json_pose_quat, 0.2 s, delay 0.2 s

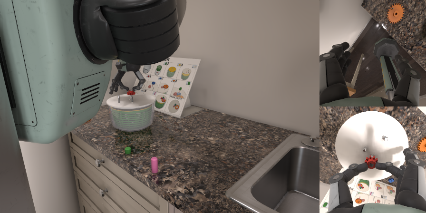R 564 22 159, -2 1 -100, -4 100 1, 15, tips 0 -20 129, 23 78 145, 0 13 131, -23 78 145. L 446 362 209, 0 2 -100, 9 -100 -2, 109, tips 0 64 145, 23 -63 147, 0 -62 147, -23 -63 147. Base. Camera -290 -370 386, 91 28 -31, 29 -96 -2
{"right": {"position": [0.564, 0.022, 0.159], "rotation": [0.008, 0.019, -1.000, -0.004], "gripper": 0.015, "thumb": [0.000, -0.020, 0.129], "index": [0.023, 0.078, 0.145], "middle": [0.000, 0.013, 0.131], "ring": [-0.023, 0.078, 0.145]}, "left": {"position": [0.446, 0.362, 0.209], "rotation": [0.010, -0.999, -0.046, 0.002], "gripper": 0.109, "thumb": [0.000, 0.064, 0.145], "index": [0.023, -0.063, 0.147], "middle": [0.000, -0.062, 0.147], "ring": [-0.023, -0.063, 0.147]}, "base": [0.000, 0.000, 0.000]}

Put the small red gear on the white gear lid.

{"right": {"position": [0.563, 0.022, 0.151], "rotation": [0.009, 0.020, -1.000, -0.004], "gripper": 0.000, "thumb": [0.000, -0.014, 0.127], "middle": [0.000, 0.004, 0.126], "ring": [-0.023, 0.077, 0.145]}, "left": {"position": [0.445, 0.362, 0.209], "gripper": 0.110, "middle": [0.000, -0.063, 0.147]}}
